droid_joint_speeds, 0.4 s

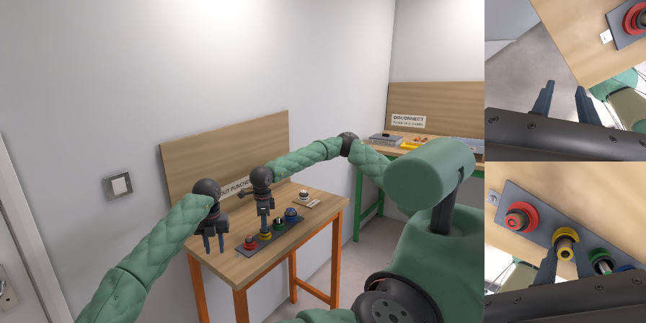R joints 106 31 -94 117 -76 88 -140, 621 11 62, 1 0 -100, 71 -70 1, 27. L joints 107 61 -89 125 -74 98 -157, 598 268 107, 0 0 -100, -68 -74 0, 35. Torso joints 483. Base. Camera -60 674 673, 72 -61 -33, -67 -74 -9

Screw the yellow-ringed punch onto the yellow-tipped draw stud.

[0.05, -0.01, -0.06, -0.01, 0.04, -0.04, 0.61, 1.00, 0.00, 0.00, 0.00, 0.00, 0.00, 0.00, 0.00, 0.68, 0.000, 0.000, 0.000, 0.000]
